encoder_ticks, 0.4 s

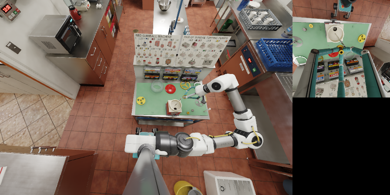R joints 63 85 -40 115 -72 95 150, 387 -315 1282, 16 29 -94, 43 84 33, 13, tips 0 -14 199, 11 6 200, -11 6 200. Torso joints 523. Base. Camera 32 -10 2025, 40 3 -92, 6 -100 -1
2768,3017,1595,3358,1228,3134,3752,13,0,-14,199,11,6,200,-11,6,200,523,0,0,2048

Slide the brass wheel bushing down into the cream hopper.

2788,2981,1604,3376,1226,3157,3807,0,0,-7,197,3,2,197,-3,1,196,525,0,0,2048
